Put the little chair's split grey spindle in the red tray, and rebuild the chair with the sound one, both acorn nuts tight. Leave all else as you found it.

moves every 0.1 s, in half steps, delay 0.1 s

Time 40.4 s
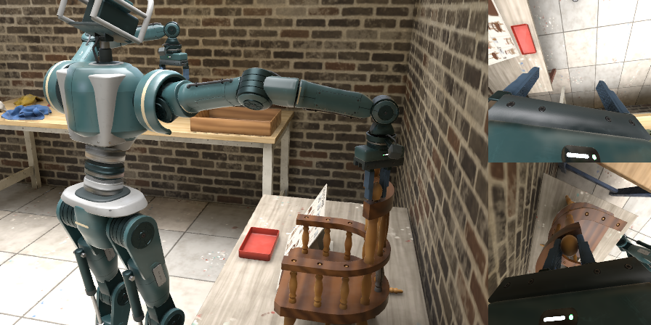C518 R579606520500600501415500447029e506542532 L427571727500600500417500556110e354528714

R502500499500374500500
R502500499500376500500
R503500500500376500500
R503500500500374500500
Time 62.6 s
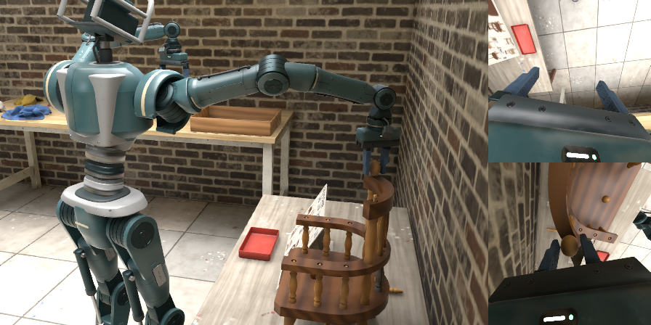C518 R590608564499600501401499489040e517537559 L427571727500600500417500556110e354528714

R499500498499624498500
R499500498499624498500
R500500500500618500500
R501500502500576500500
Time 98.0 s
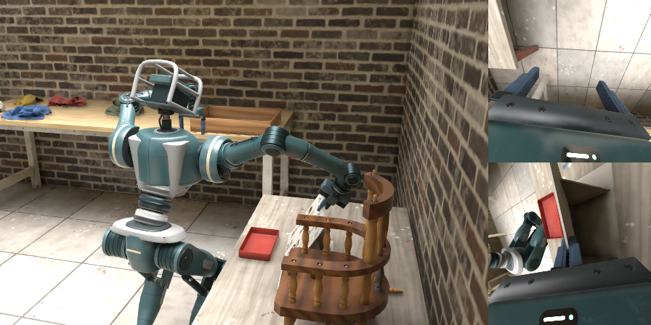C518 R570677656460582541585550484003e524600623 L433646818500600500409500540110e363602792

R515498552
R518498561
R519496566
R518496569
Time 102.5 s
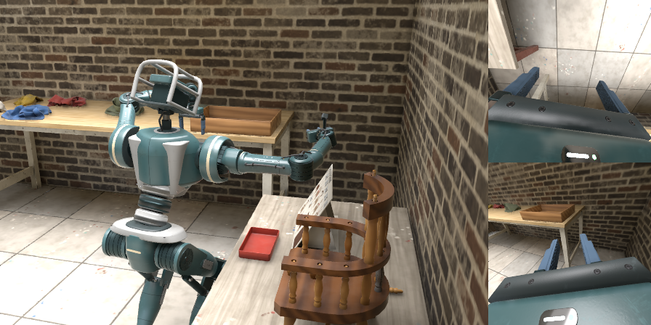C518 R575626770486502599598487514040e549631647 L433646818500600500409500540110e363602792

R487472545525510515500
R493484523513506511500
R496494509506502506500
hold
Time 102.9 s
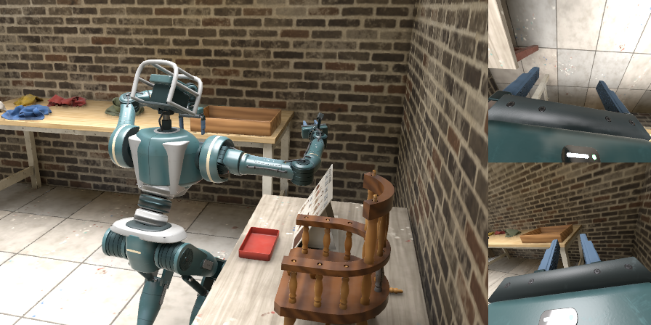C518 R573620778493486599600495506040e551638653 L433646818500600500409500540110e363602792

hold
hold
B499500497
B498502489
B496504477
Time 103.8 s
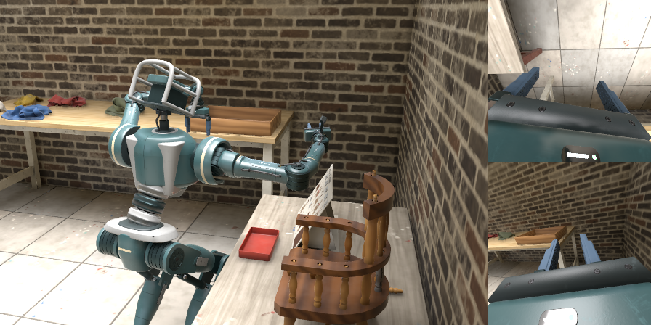C518 R577620762502485599600495497040e544638640 L442646815500600500413500549110e370602796

B488514428
B487514423
B487514420
B487514420
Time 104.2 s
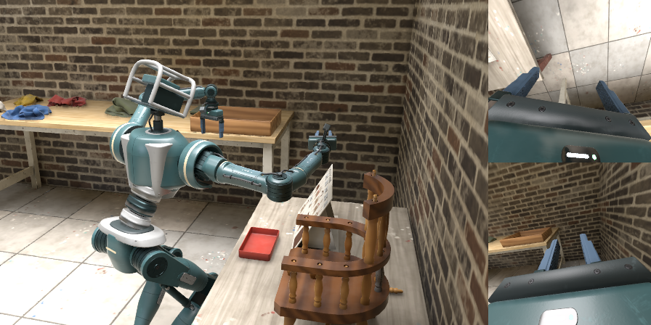C518 R582620726523485596597495477040e525638613 L461646806499600500425500566110e387602802

B487515422
B488514425
B489513431
B490511439
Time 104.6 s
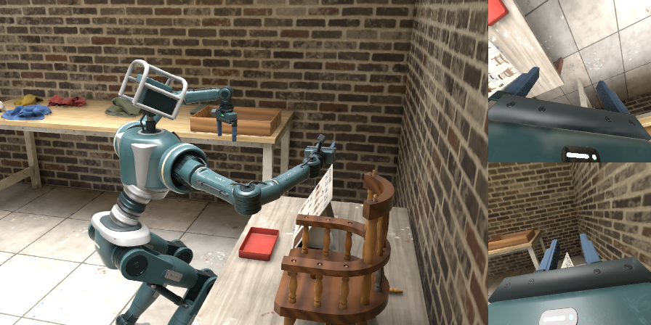C518 R579620686544485589589495455040e498638589 L479646791499600500442500581110e406602804

B491509448
B493507459
B495505471
B497503484
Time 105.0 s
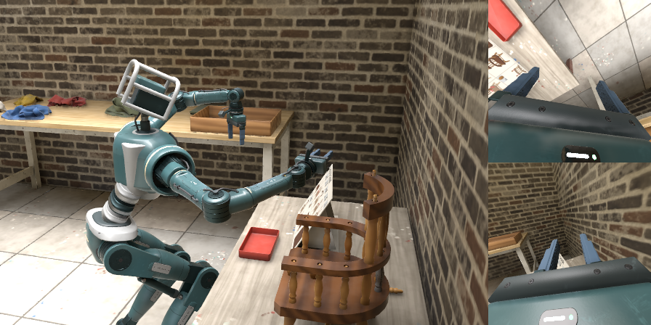C518 R572620659557485581581495442040e476638576 L489646779499600500455500589110e419602803

B500500492
B503497489
B505494478
B508491464
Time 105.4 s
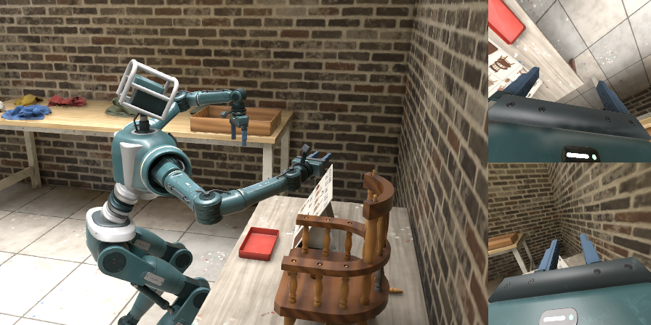C518 R570620653560485579579495439040e471638573 L492646776499600500458500591110e423602802

B511488451
B513486441
B514483433
B516481427
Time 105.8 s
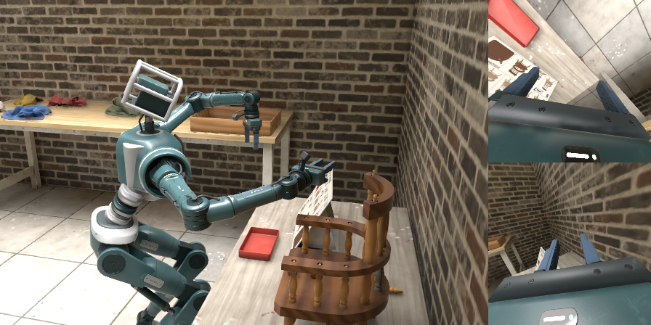C518 R570620627570485570570495429040e462638562 L509646760499600500471500596110e444602795

B517480421
B517480420
B516480420
B516481424
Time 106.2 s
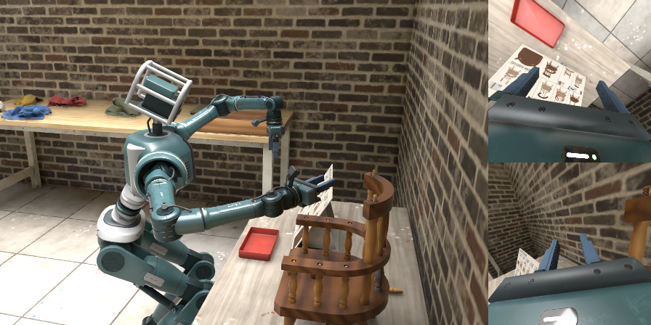C518 R562620585584485553553495415040e442638545 L532646728499600500492500600110e476602777

B516482428
B514484435
B512486444
B510489455
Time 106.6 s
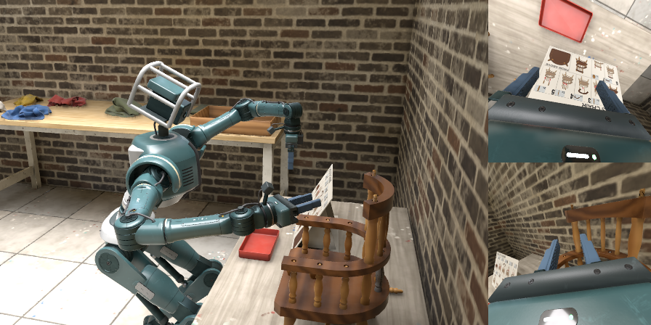C518 R546620548593485534534495406040e420638534 L546646694499600500513500599110e502602753

B507492468
B504495480
hold
hold
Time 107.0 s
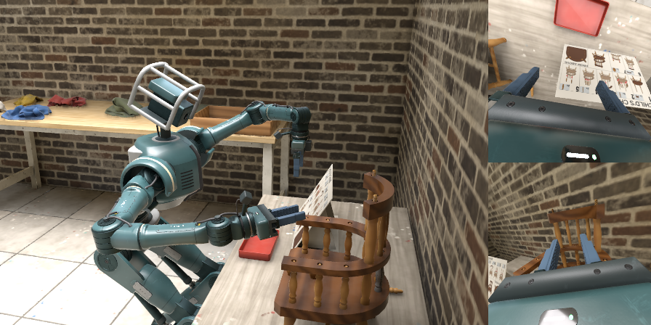C518 R535621531596485525524495403040e409638530 L551646676500600501524499597110e513602740

hold
hold
hold
R510502503502504499500 L505502490497510497460
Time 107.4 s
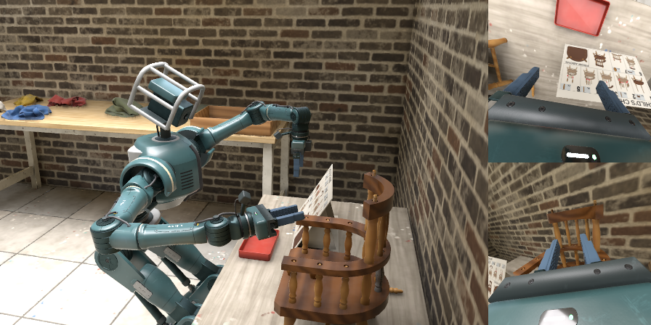C518 R535620531596485524524495403040e409638530 L550646676500600500524500597110e513602740

R522506507503510497500 L509506473493520492460
R543514511505518496500 L517510449485538484460
R562520517507526497500 L524514424478556476460
R580526525511536500500 L531518402474572467462
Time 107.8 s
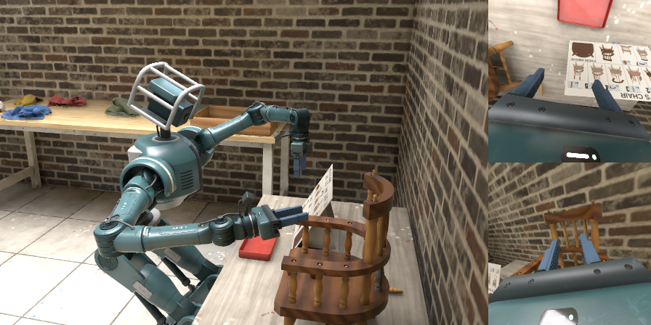C518 R540622532597483517517497402040e412642530 L552647671505600495538503593088e514604739

R591536531514542503500 L535520386472582460500e517528476
R593552531515542516500 L535518379471584451500
R591572525515540528500e608520525 L534516382473584446500
R580590514516534541500 L528514384475582441500
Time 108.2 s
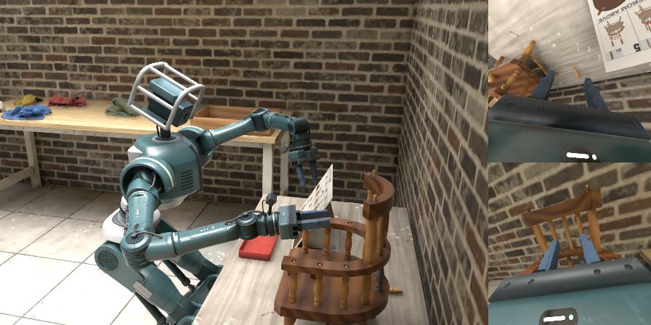C518 R558629538599487490490506401040e430650533 L559651649521593469581501558052e517610734

R571612505517526549500 L528510389476578437500
R562614493516520552500 L524508390475572430500
R556614489514514553500 L523508393476566426500e511552474
R546598486507508547500 L519506394475560419500e510552466
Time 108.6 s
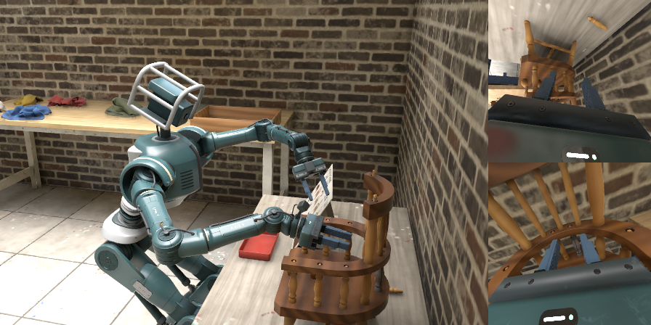C518 R573650540593520471468510406040e449650539 L565653625532572439594466509050e521620729

R535578486502504538500 L518504397471554415500e508556465
R524552491497502525500 L513502401469544413500e508564458
R514532492496500517500 L509500407468538412500e501568448
R507516495 L501500420472530416500
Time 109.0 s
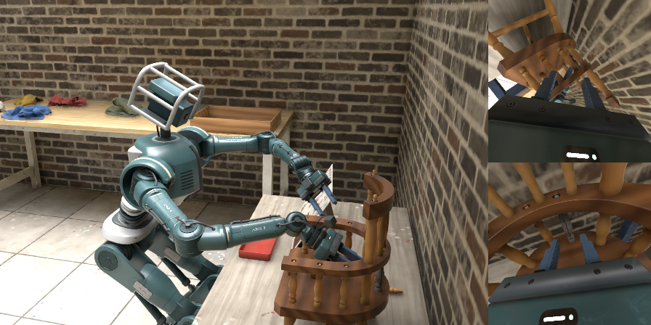C518 R582667538583545468463502407040e461648545 L569654604536537414558419489050e522632721

L499500436475522424500
L499500458483514444500
L499500475490506463500
L500498489495502482500
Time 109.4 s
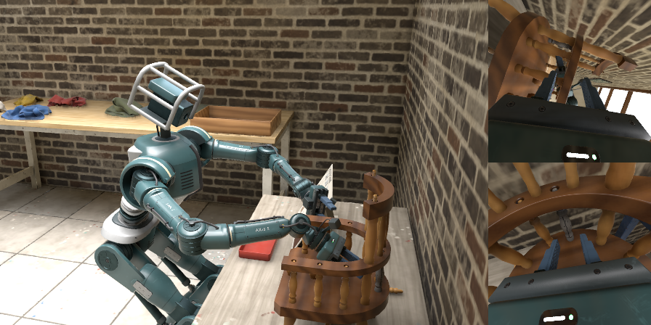C518 R582669537582548468463500407040e463647546 L568655590531504405508400498050e522642711

hold
hold
hold
R509500496 L503502490
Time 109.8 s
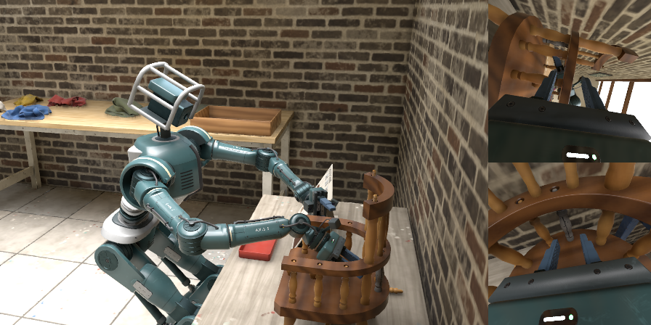C518 R582669537582548468463500407040e463647546 L568654588530500405500400500050e521645709

R519498495502500499500 L507502478
R529498493502498499500 L511502462499498503500
R533500492502498499500 L515502449
R532502490 L516502447
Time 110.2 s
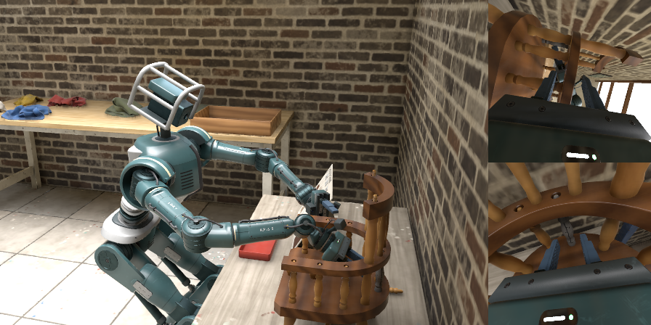C518 R588669536582548469464501407040e467647549 L570655581530500405501400500050e520642700

R530504488 L517500449
R526502490 L514500458
R521502492 L510500470
R511500496 L507498484
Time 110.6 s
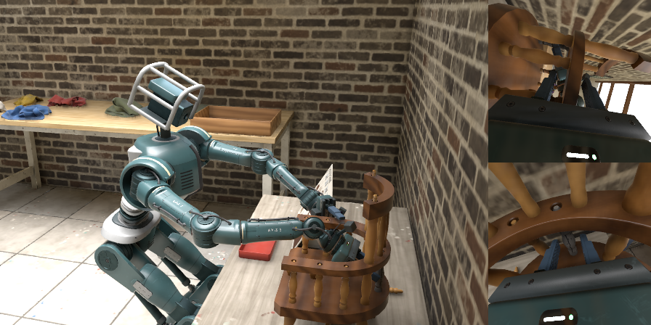C518 R593669534582548469464502407040e472646553 L573655573530500405501400500050e516639688

hold
R500500500
hold
hold
L500502500500500500460
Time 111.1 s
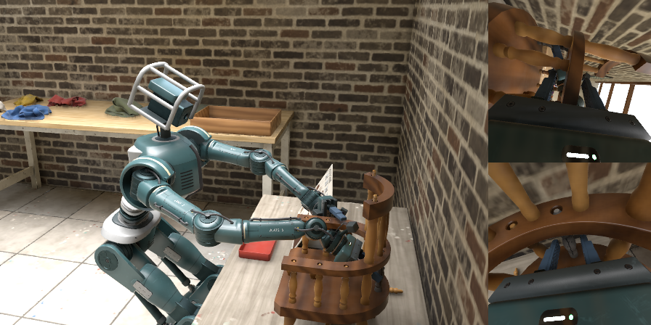C518 R594669533582548469464502407040e473645555 L573655572531500405501400500050e514639684

L500502500500500500460
L500500500500500500460
L500500500500500500462
hold
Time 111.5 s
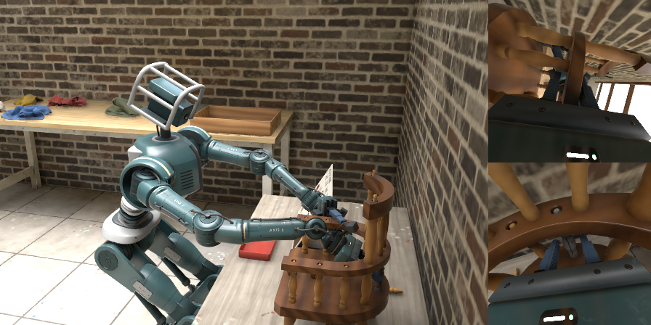C518 R594669533582548469464502407040e473646555 L573655572531500405501400500029e514639684

hold
L500502500
L500496500496500500500
L500486500493500498500
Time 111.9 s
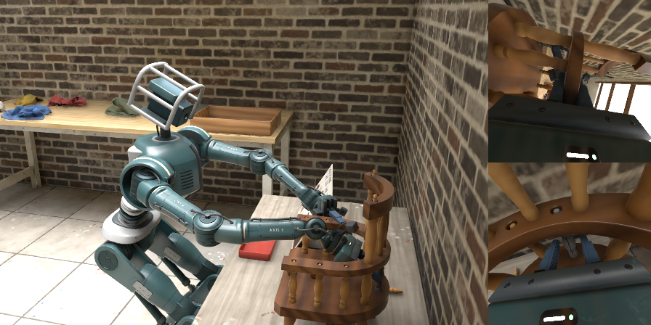C518 R594669533582548469464502407040e473646555 L573654572531500405501400500020e514638684

L500470500
R500498500500500500460 L500452500
L500444500
L500450500
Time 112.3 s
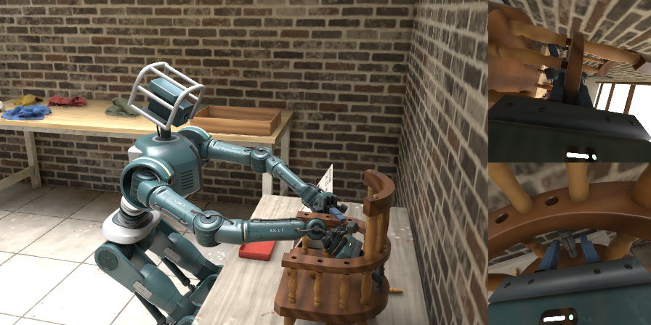C518 R594670533582548469464502407035e473646555 L573650572531501405501400500020e515636686

L500456500491500499500
L500464500489500498500
L500476500
hold
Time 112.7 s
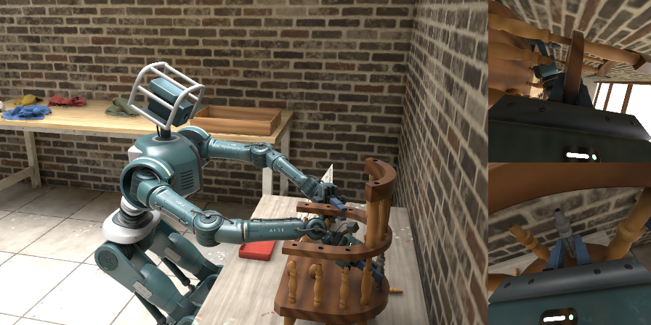C518 R594669533582548469464502407021e473645555 L573642572531499405501400501020e516632687

hold
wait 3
R499500503
hold
hold
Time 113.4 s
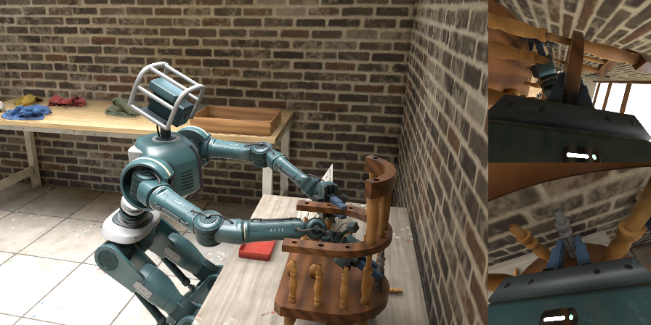C518 R594669533582548469464502407021e473645555 L573642572531498405501400502020e516632687

hold
R501490502
R501482502
R501470502
R496468501
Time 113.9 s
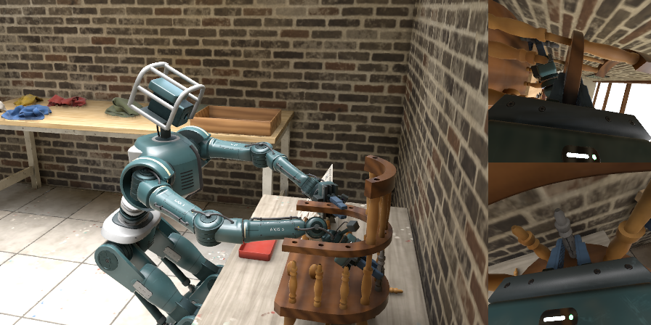C518 R594668533582548469464501407021e473644555 L573642572531498405500400502020e516632687

R481476507
R465488514 L500496500
R455496517 L500502500
R455500517 L500510500
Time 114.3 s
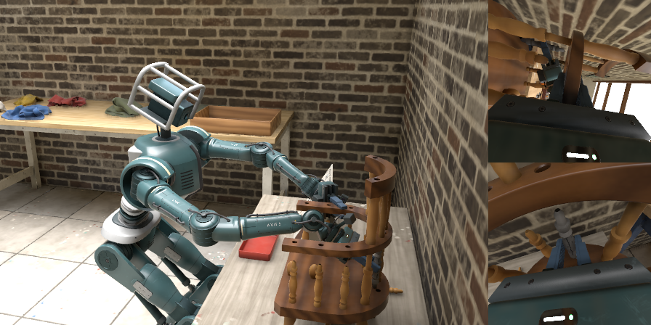C518 R589663535582548469464501407021e468644549 L573642572531498405500400502020e516632687

R463500514 L500520500
R474500510 L500522500
R488498507 L500522500
R494498502 L500516500
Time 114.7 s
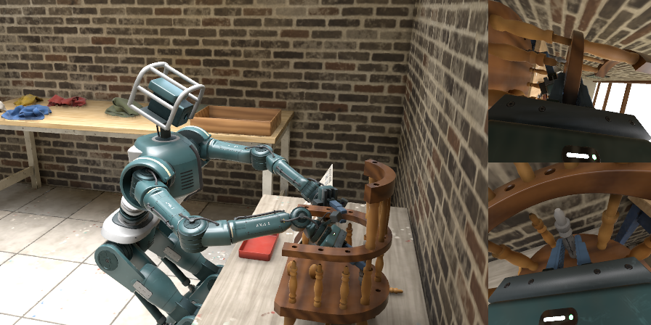C518 R582664538582548469464501407021e462645545 L573647572531498405500400502020e515636686

hold
hold
hold
L500494500491500499500
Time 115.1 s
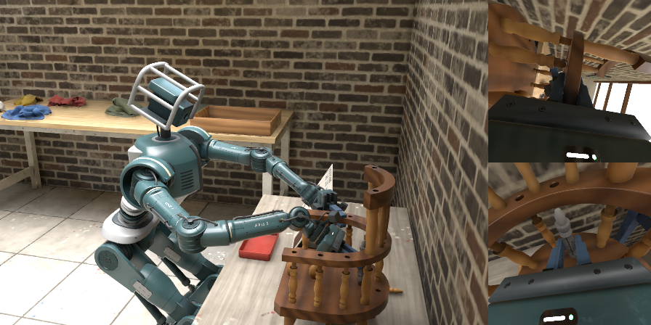C518 R582664538582548469464501407021e462645545 L573649572531498405500400502020e515637686

hold
L500496500
L500500500
L500504500
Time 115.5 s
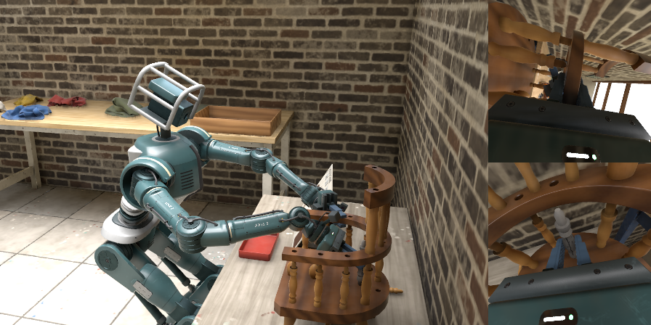C518 R582664538582548469464501407021e462645545 L573649572531497405500400503020e515637686

L500506500
L500504500
L500504500
L500506500
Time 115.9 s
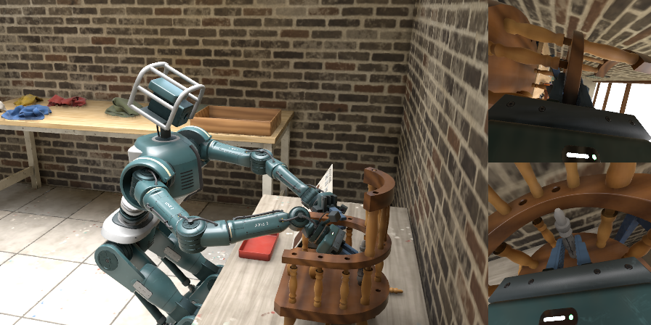C518 R582663538582548469464501407021e462645545 L573651572531497405500400503020e515639686

L500506500
L500504500
L500504500
L500504500496500500500
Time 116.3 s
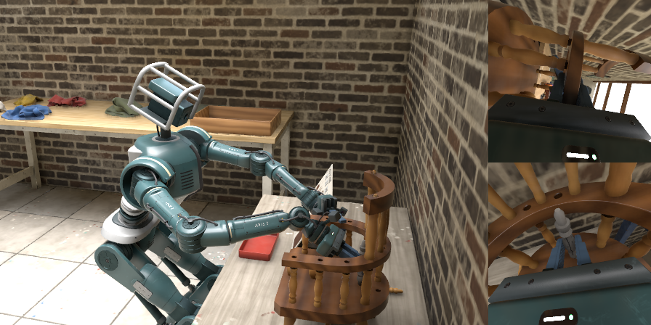C518 R582663538582548469464501407021e462645545 L573653572531497405500400503020e515640685

L500506500500500500500
L501504502
R500500500
hold
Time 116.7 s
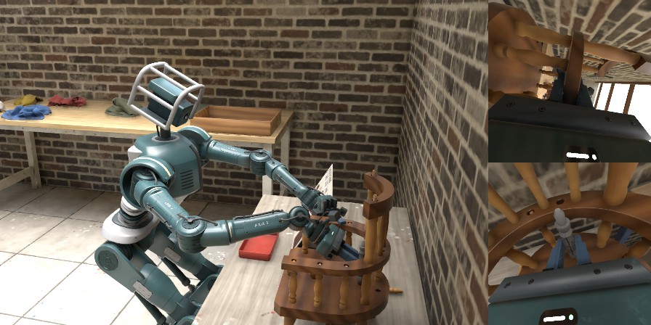C518 R582663538582548469464501407021e462645545 L573654572531500405501400501020e515639685

hold
L500498500
hold
hold
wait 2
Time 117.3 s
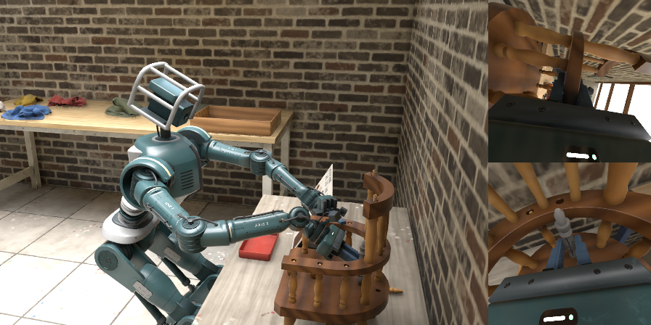C518 R582664538582548469464501407021e462645545 L573654572531500405501400500020e515639685

hold
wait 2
L500500500500500500524
hold
hold
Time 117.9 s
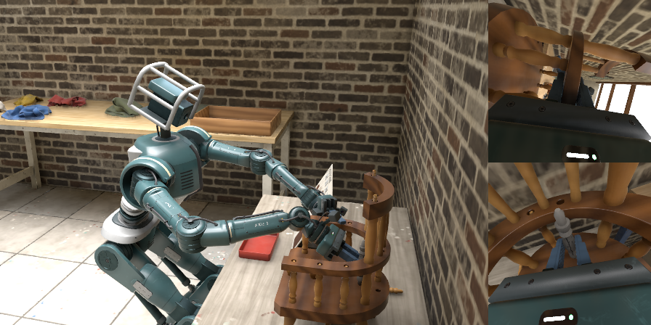C518 R582663538582548469464501407021e462645545 L573654572531501405501400499027e515639685

hold
hold
hold
R499500503504500499500 L499500503
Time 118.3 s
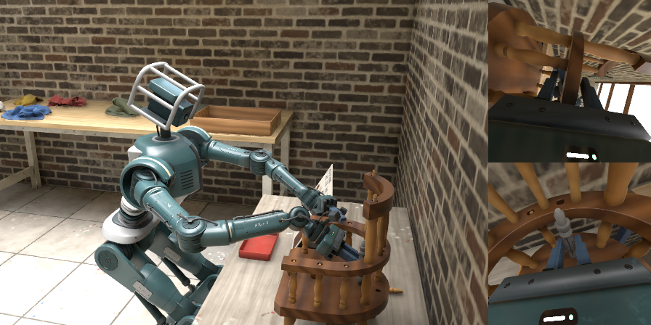C518 R582663538582548469464501407021e462645545 L573654572531500405501400500044e515639685

R490498508513504501500 L496502512
R475496518527508503500 L492504529
R453494533545514506500 L484504553
R430494546560518511500 L482496571499500498506
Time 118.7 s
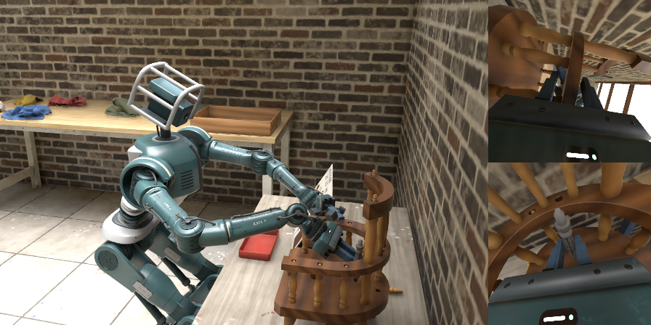C518 R579663541581552473460514409021e461645544 L572655576531500405501400500044e517641690

R409494559567518519500 L495472581496502484500
R395498566567518524500 L512448581493506471500
R389506573558514529500 L527424582489510461500
R387514580550510534500 L533408580488512458500
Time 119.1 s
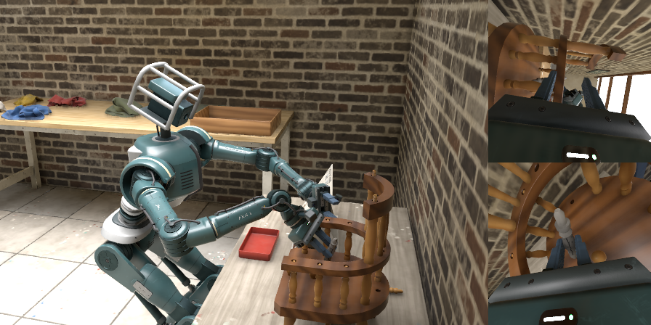C518 R559662553570571491446545429021e452645539 L572648592529493404487401504050e521644709

R391522585540508538500 L532412571490510459500
R400528590533506536500 L524430557494508468500e504454526
R410536599529504536500 L518452540498504477500
R420544604524502536500e505504502 L510470526499502487500
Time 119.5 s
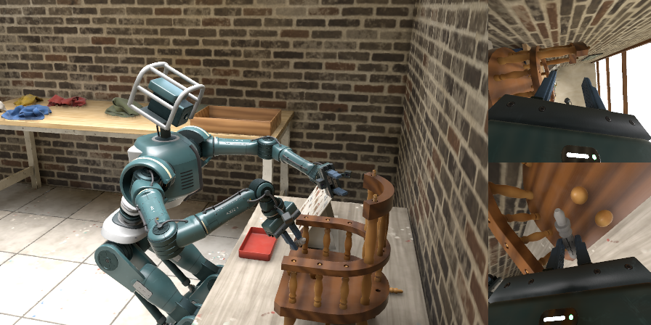C518 R538666571551586510431547445021e445644536 L578631606519481404462408511050e523634718

R435552611522502534500 L504490511500502494500
R450554614520504531500 L501496504
R464558617519506527500
R475558619516508524500
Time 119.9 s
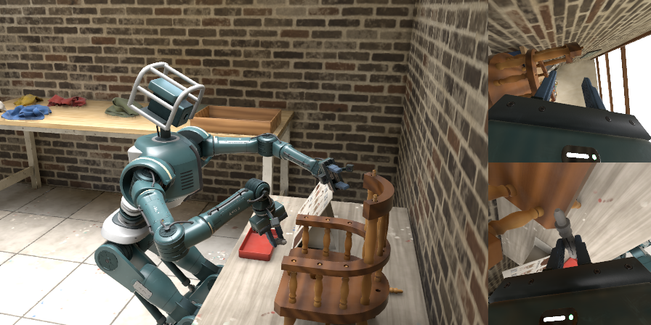C518 R524678596529593524419537455021e451649539 L579629608517480403458410512050e522631719

R484558620515510522500
R487556621516512520500
R490556619517516517500
R492554619515518516500
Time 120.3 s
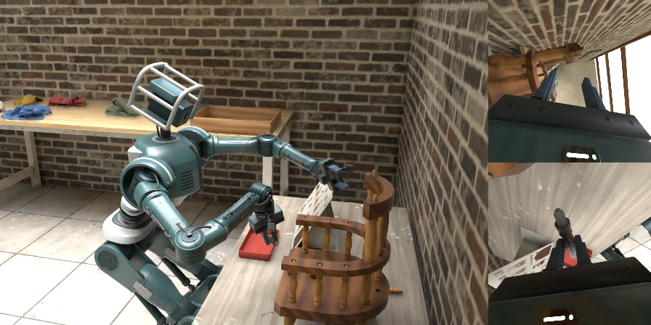C518 R521690622517593532410528466021e463658549 L579629608517480403458410511050e522632719

R492552619515520516500
R490552619515520516500
R490554619513524517500
R490554619511526517500
